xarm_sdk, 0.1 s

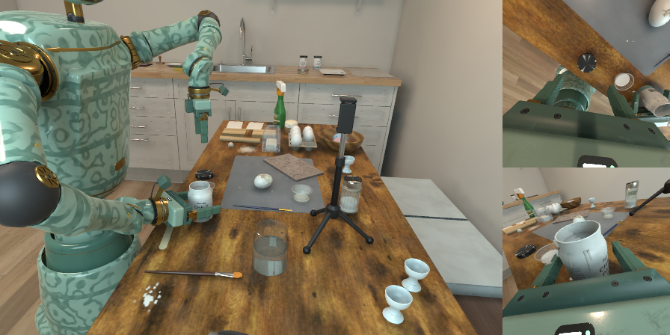R 438 -102 41, 71 69 -17, 70 -71 1, 92. L 375 132 151, 0 0 -100, 43 -90 0, 82. Camera 625 -832 482, -8 91 -41, 100 10 2
right.set_servo_cartesian([437.9, -101.9, 41.5, 177.8, -80.2, 46.5])
right.set_gripper_position(711)
left.set_servo_cartesian([374.9, 131.8, 151.2, 180.0, 0.3, 25.2])
left.set_gripper_position(634)

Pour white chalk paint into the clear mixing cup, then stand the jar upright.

right.set_servo_cartesian([422.1, -118.0, 45.8, 177.4, -80.2, 46.9])
left.set_servo_cartesian([374.8, 131.7, 151.4, 180.0, 0.3, 25.2])
